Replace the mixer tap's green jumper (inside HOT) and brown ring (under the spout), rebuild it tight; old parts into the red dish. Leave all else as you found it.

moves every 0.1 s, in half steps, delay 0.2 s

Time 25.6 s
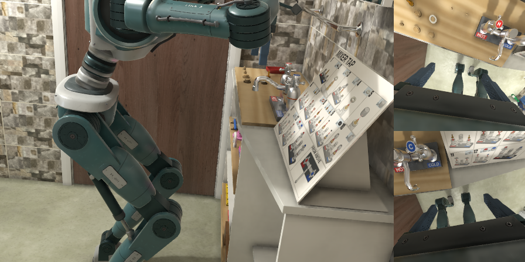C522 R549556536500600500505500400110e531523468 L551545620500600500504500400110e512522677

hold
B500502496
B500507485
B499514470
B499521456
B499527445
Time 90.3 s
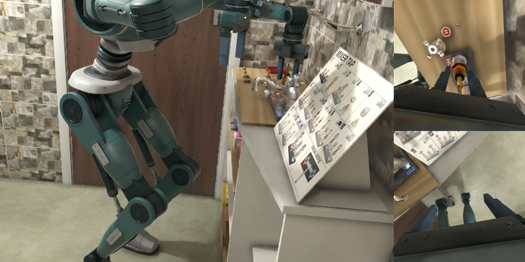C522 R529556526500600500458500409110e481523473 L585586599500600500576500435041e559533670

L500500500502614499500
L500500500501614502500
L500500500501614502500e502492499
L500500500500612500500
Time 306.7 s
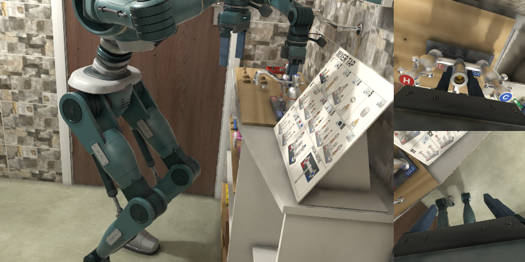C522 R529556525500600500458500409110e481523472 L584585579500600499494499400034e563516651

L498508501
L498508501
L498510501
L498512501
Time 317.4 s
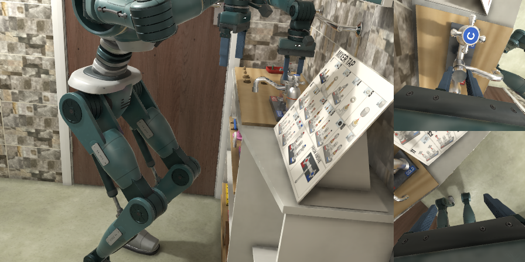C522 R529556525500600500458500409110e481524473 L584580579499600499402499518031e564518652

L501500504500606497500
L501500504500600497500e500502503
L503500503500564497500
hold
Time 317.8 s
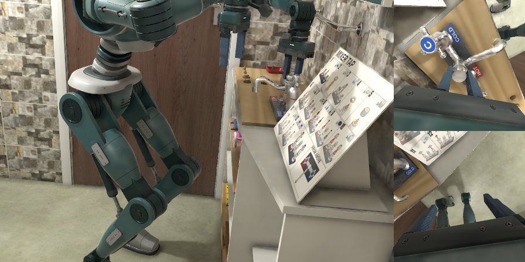C522 R529556525500600500458500409110e481524473 L584580579499600500444499583031e564519651

hold
hold
L503500503499454498514
L503500503499406498513
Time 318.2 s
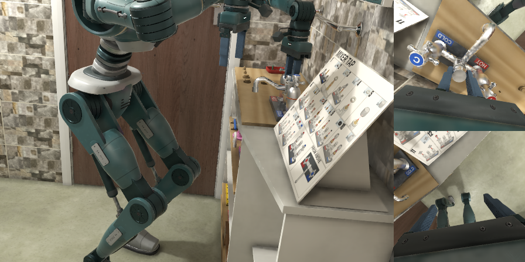C522 R529556525500600500458500409110e481524473 L584580579499600500470499595031e564518651

L503500503500386497500e498490504
L500500500499386498500
L499498498500386500500
L500500500500386500500e500496497
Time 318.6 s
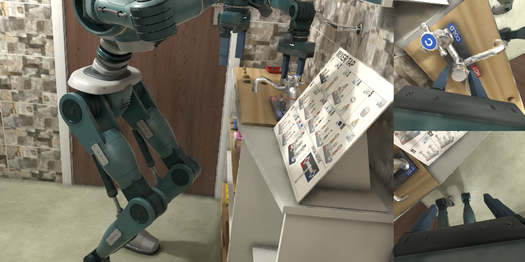C522 R529556525500600500458500409110e481524473 L584580580500600500425500566044e564518652

L502500499500386500500
L500500500498386501500e498490501
L500500500498386501500
L500498500500388500500
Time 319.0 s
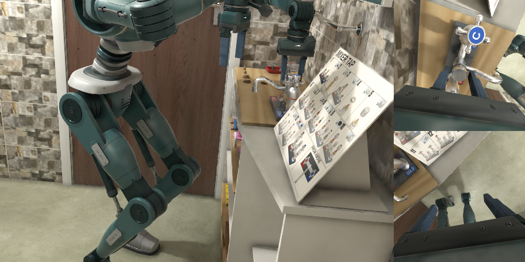C522 R529556525500600500458500409110e481524473 L584580579500600500401500489044e563517652

L500500500500386500500
L500500500498386501500e500492497
L500500500498388501500
L500500500500386500500
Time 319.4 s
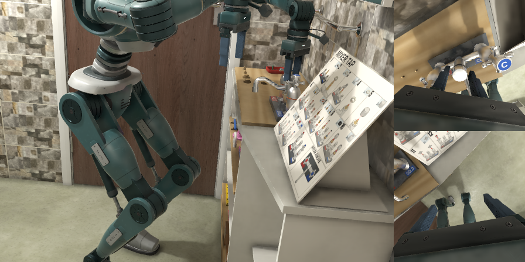C522 R529556525500600500458500409110e481524473 L584580579500600500442500418044e563516652

L500502500500386500500e499492498
L500500500500386500500
L500498500498386501500
L500500500498386501500e498492501
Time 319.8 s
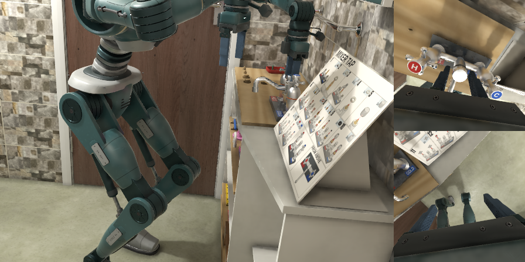C522 R529556525500600500458500409110e481524473 L584580580500600500522500402044e563514651

L500500500500388500500
L500500500500394500477
L500500500500436500500
L500500500500486500500
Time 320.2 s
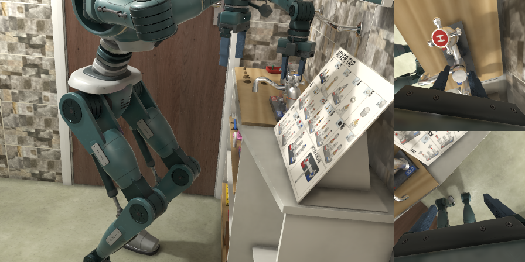C522 R529556525500600500458500409110e481524473 L584580580500600500587500451044e563513651

L500500500500544500500e498494501
L500500500500590500500
L500500500500610500500
L500500500500614500500
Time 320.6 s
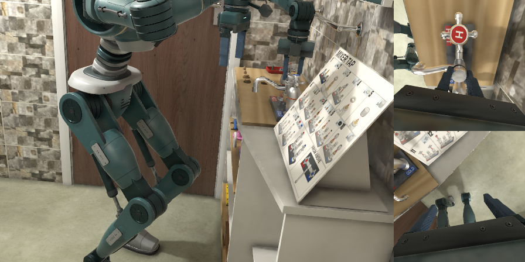C522 R529556525500600500458500409110e481524473 L584580580500600500593500464033e563512651

L498500501502612499500e500502503
L498500501500614500500
L498500501500614500500
L498500501500612500500
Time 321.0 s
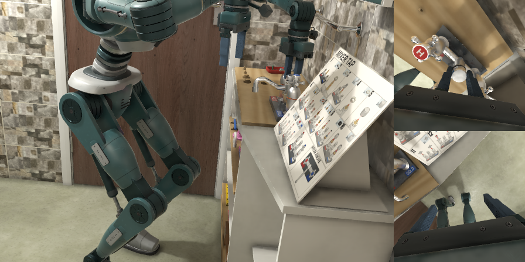C522 R529556525500600500458500409110e481524473 L585580579500600500537500407032e563514651

L498500501500612500500e500502503
L497500503502614499500
L497500503502614499500
L498500504500612500500e500502503
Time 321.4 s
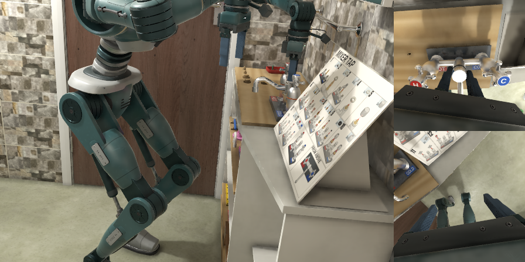C522 R529556525500600500458500409110e481524473 L585580579500600500457500410032e563516651

L498500504500614500500
L498500504502614499500
L498500504502612499500
L501500504502612499500e500502503
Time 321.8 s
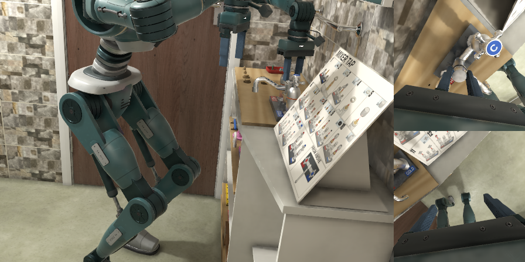C522 R529556525500600500458500409110e481524472 L584580579500600499404500472032e563517651

L501500504502614499500
L501500504500614497500
L501500504500612497500e500502503
L501500504500604497500
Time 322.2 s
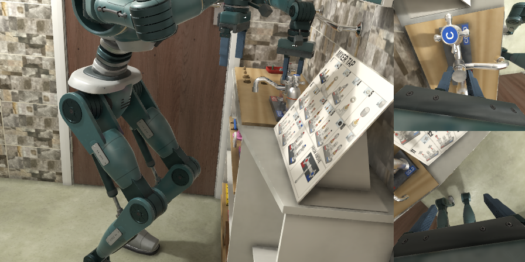C522 R529556525500600500458500409110e481523473 L584580579499600500415499552032e564518651

L503500503500568497500
hold
hold
hold
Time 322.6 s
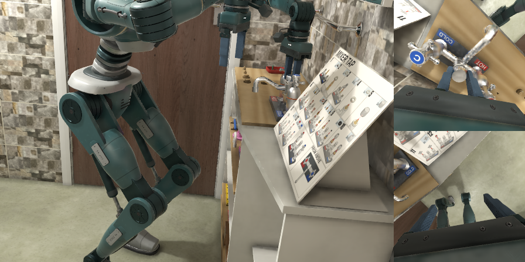C522 R529556525500600500458500409110e481524473 L584581579499600500468500595032e564519652

L503500503499454498514
L503500503500406500512e498490504
L503500503500386500500
L500498500500384500500
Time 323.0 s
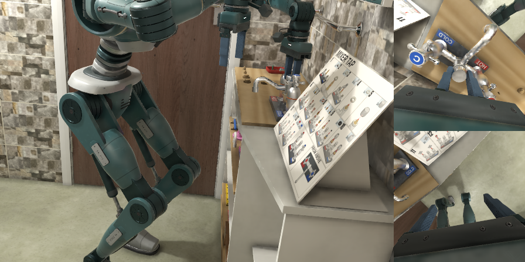C522 R529556525500600500458500409110e481524473 L584581579500600500459500591033e564519652

L500500500500386500500
L500500500500386500500e498490501
L500500500500386500500
L500500500500388500500
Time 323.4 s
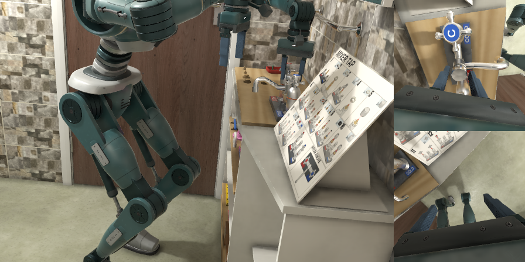C522 R529556525500600500458500409110e481524473 L584580580500600500405500530044e564518652

L500500500500388500500
L500500500500386500500e498492501
L499500498500386500500
L499500498498386501500
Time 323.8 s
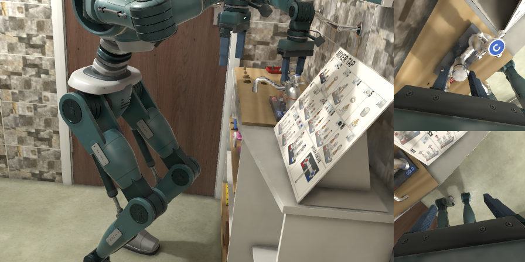C522 R529556525500600500458500409110e481524473 L584580580500600500414500449044e563517652

L500500500498386501500e498490501
L501500502500388500500
L502498499500388500500
L500500500500386500500
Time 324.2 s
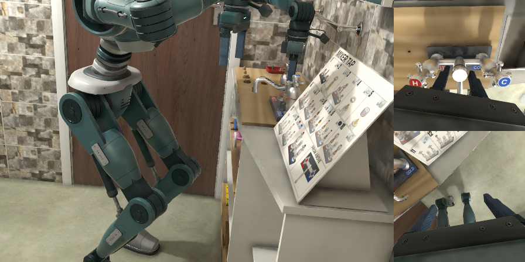C522 R529556525500600500458500409110e481524473 L584581580500600500481500402044e563515652

L500500500498386501500e499488498
L500500500500386500500
L500500500500386500500
L500502500500396500477
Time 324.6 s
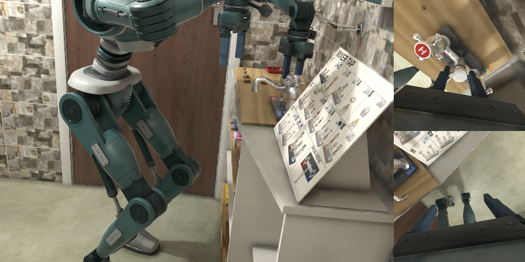C522 R529556525500600500458500409110e481524473 L584581580500600500560500420044e563514651

L500500500500436500500
L500500500500486500500
L500500500500546500500e500500500
L500500500500590500500
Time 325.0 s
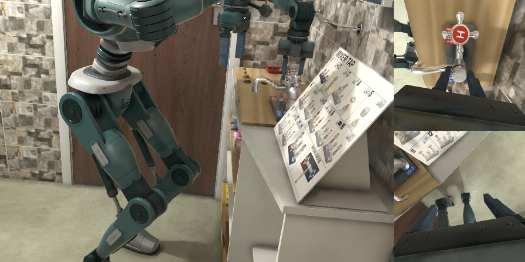C522 R529556525500600500458500409110e481524473 L584581580500600500597500476034e563513651

L500500500500610500500e500502503
L500500500500614500500
L498500501500614500500
L498500501500614500500e500504506
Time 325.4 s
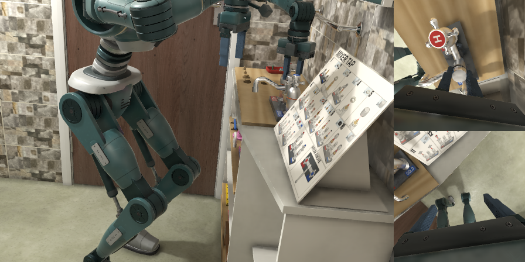C522 R529556525500600500458500409110e481524473 L584581579500600500572500431031e563514651

L498500501500614500500
L498500501500612500500
L498500501500614500500
L498500501500614500500e500502503
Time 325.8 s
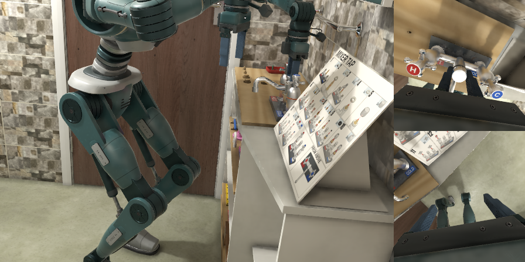C522 R529556525500600500458500409110e481524472 L585581579500600500497500400031e563515651

L500500503500612500500
L500500503499614498500
L500500503499612498500e500504506
L500500503500614500500
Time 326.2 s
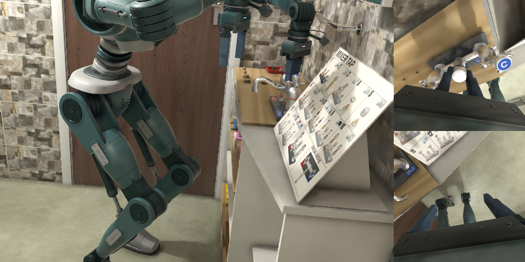C522 R529556525500600500458500409110e481523473 L584581579500600500423500436031e563516651

L500500503502614499500
L500500503500612497500e500502503
L501500504502612499500
L501500504500614497500
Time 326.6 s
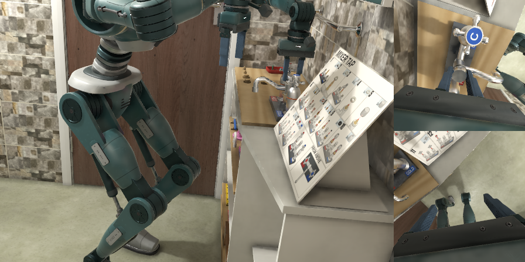C522 R529556525500600500458500409110e481523473 L584581579500600500401500514031e564518651

L501500504500612497500e500500503
L501500504500606497500
L503500503500568497500
hold
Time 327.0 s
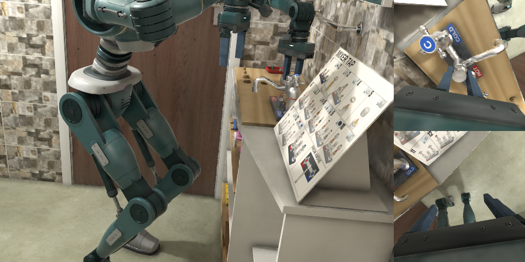C522 R529556525500600500458500409110e481524473 L584581579499600500443500582031e564518652

hold
hold
L500500500500500500500
hold
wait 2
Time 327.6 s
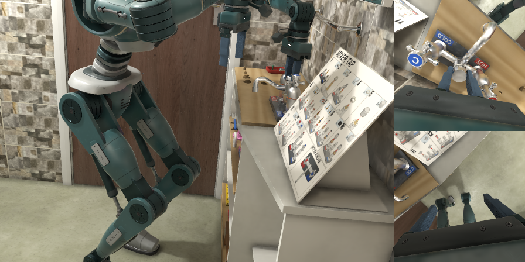C522 R529556525500600500458500409110e481524473 L584581579499600500470500596031e564519651

L501500502499452498514
L503500503499406498513
L503500503500386500500e498492504
L500500500500386500500
L499498498500386500500
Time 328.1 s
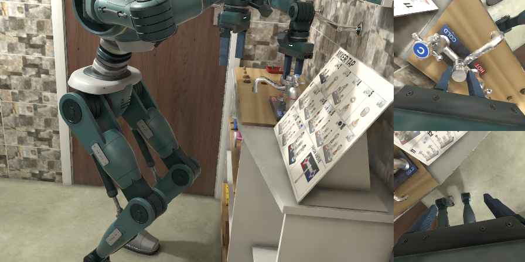C522 R529556525500600500458500409110e481524473 L584581579500600500441500580041e564519652

L500500500500386500500e500494497
L501500502498388501500
L500500500498388501500
L500500500500386500500e498494501
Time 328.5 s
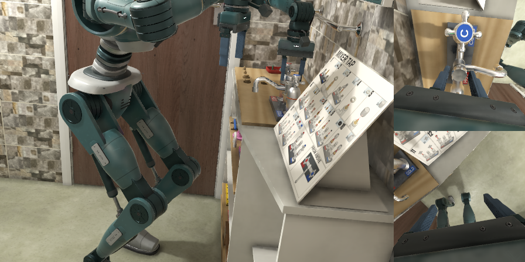C522 R529556525500600500458500409110e481524473 L584581580500600500400500509044e564518652

L500500500500386500500
L499500498500386500500
L500500500498386501500e500494497
L500500500498386501500
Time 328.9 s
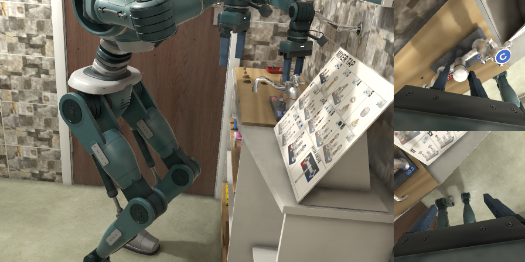C522 R529556525500600500458500409110e481524473 L584581580500600500434500425044e563517652

L500498500500386500500
L500500500500388500500e499490498
L500500500498388501500
L500500500498386501500
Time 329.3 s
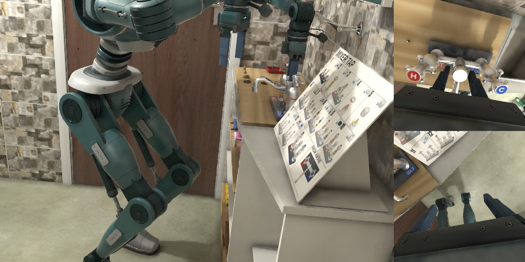C522 R529556525500600500458500409110e481524473 L584581580500600500512500401044e563515651

L500500500500386500500e499492498
L500500500500388500500
L499498498500396500477
L500500500500436500500
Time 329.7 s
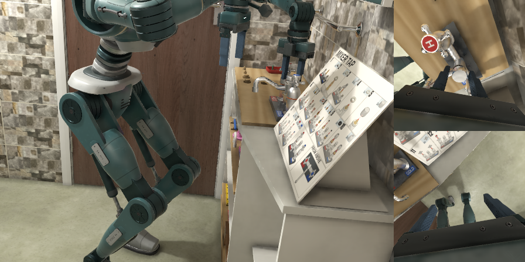C522 R529556525500600500458500409110e481524473 L584581580500600500575500434044e563514651

L500500500500486500500e500496497
L500502500500544500500
L500502500500590500500e500502503
L500502500500610500500
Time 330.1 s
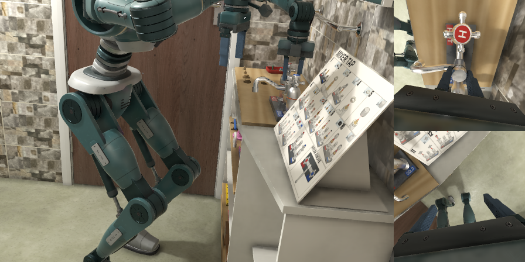C522 R529556525500600500458500409110e481524473 L584581579500600500597500475033e563513651

L498502501500612500500
L498502501500614500500e500506506
L498502501502614499500
L498502501502614499500
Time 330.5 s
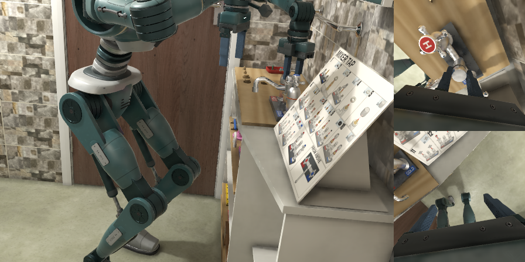C522 R529556525500600500458500409110e481524473 L584581579500600500547500412032e563515651

L498502501500612500500e502506499
L498502501500612500500
L500502503502614499500
L500502503502614499500e500502503
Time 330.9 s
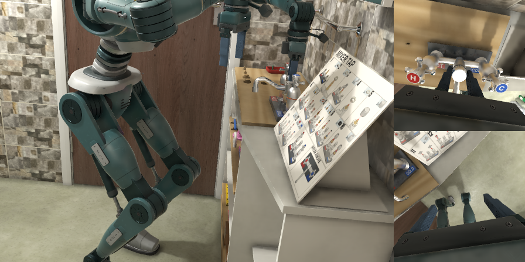C522 R529556525500600500458500409110e481524473 L584581579500600500476500403032e563516651

L500502503502612499500
L500502503502612499500
L500502503502612499500
L500502503502612499500e500502500
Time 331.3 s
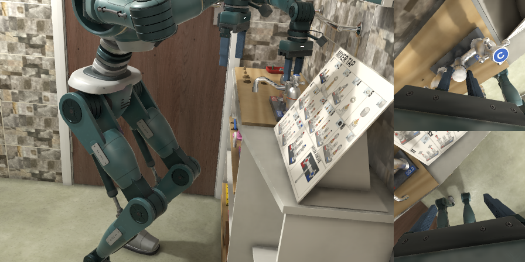C522 R529556525500600500458500409110e481524473 L584581579500600499412500453032e563517652

L500502503502612499500
L500502503502614499500
L501502504500614497500e500500503
L501502504500612497500
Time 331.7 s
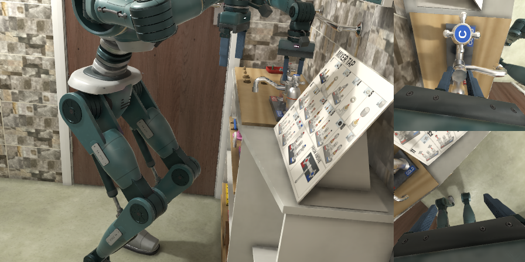C522 R529556525500600500458500409110e481524473 L584581579499600500406499533032e564518652

L501502504500604497500
L501502502500566497500
hold
L501502502500504500500
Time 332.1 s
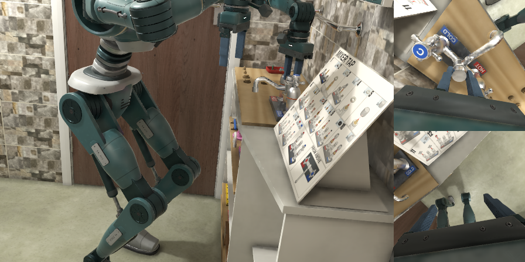C522 R529556525500600500458500409110e481524473 L584581579499600500465500594032e564519652

hold
hold
L501502502500452500514
L501502502500406500512e498492504
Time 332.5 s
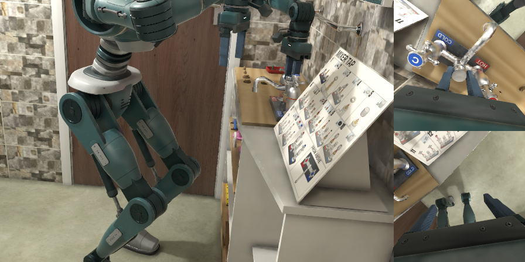C522 R529556525500600500458500409110e481524473 L584581579500600500470500595032e564519652

L501500502500388500500
L500498500500388500500
L499498498500386500500e498492501
L500500500500386500500
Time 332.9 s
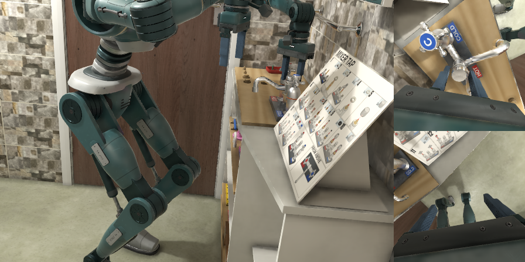C522 R529556525500600500458500409110e481524473 L584581580500600500425500566044e564518652

L500498500500386500500
L500500500498388501500
L500500500498386501500e500492497
L500502500500386500500
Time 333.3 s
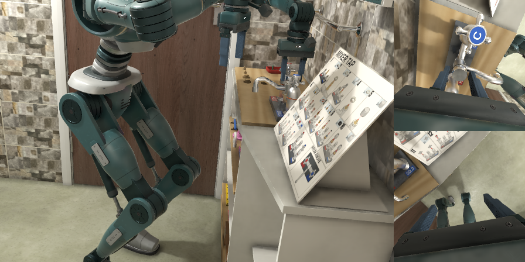C522 R529556525500600500458500409110e481524473 L584581580500600500401500489044e563518652

L500500500500386500500
L500500500500386500500e498492501
L500500500500388500500
L499500498500388500500
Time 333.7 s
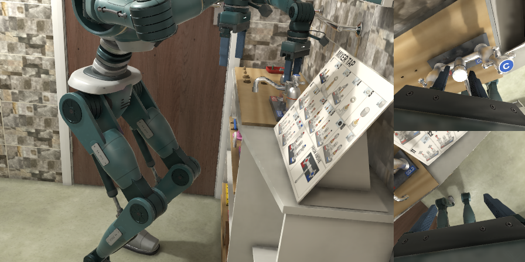C522 R529556525500600500458500409110e481524473 L584581580500600500442500418044e563517652

L500500500498386501500e498492501
L500500500498386501500
L500500500500386500500
L500500500500386500500
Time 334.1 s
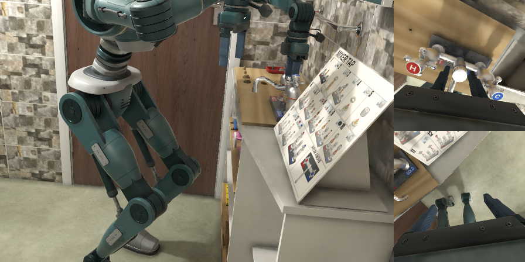C522 R529556525500600500458500409110e481524473 L584581580500600500521500402044e563515651

L500500500500386500500e499490498
L500500500500394500477
L500498500500436500500
L500500500500488500500
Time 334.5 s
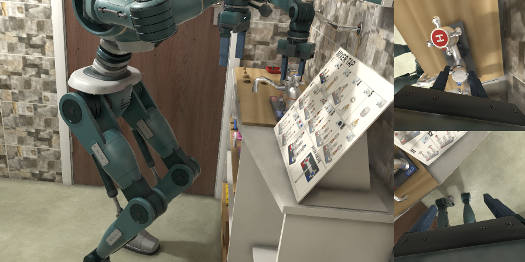C522 R529556525500600500458500409110e481524473 L584581580500600500587500451044e563514651

L500500500500546500500
L500500500499590498500e501506502
L500500500499610498500
L500500500500614500500e500504503
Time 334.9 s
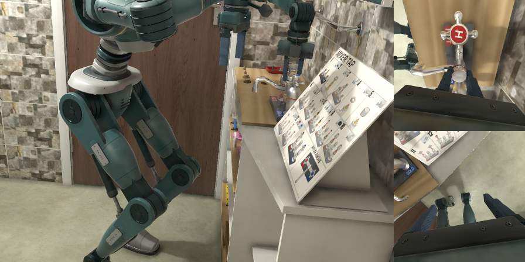C522 R529556525500600500458500409110e481524473 L584581580500600500593500464031e563514651

L498500501500612500500
L498500501499612498500
L498500501499612498500e501506502
L498500501499614498500
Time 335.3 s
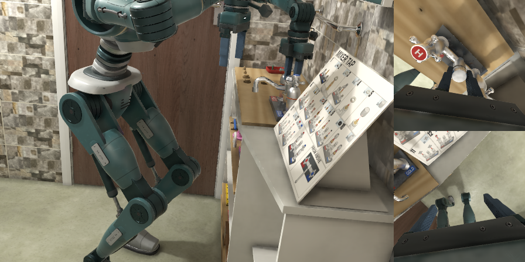C522 R529556525500600500458500409110e481524473 L585581579500600500537500407031e563515651

L498500501499612498500
L498500501500614500500e500502503
L500500503500614500500
L498500504500614500500
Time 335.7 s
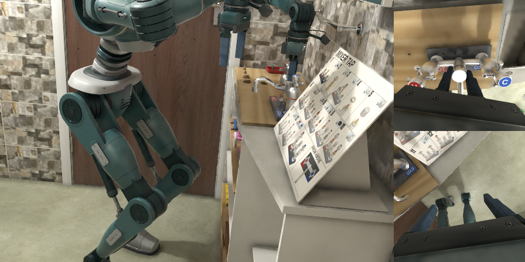C522 R529556525500600500458500409110e481524473 L585581579500600500448500415031e564517651

L498500504499612498500e500504506
L500500503499612498500
L500500503502612499500
L501500504502612499500e500502503
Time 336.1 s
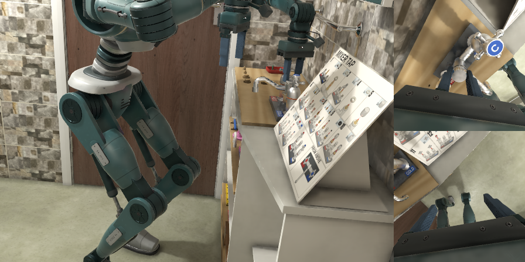C522 R529556525500600500458500409110e481524473 L584581579500600500404500472031e564518651

L501500504500614497500
L501500504500612497500
L501500504500612497500e500500503
L503500503500604497500
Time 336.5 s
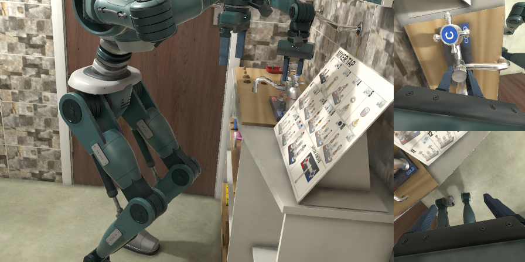C522 R529556525500600500458500409110e481524473 L584581579499600500415499552031e564519652

L503500503500568497500
hold
hold
hold
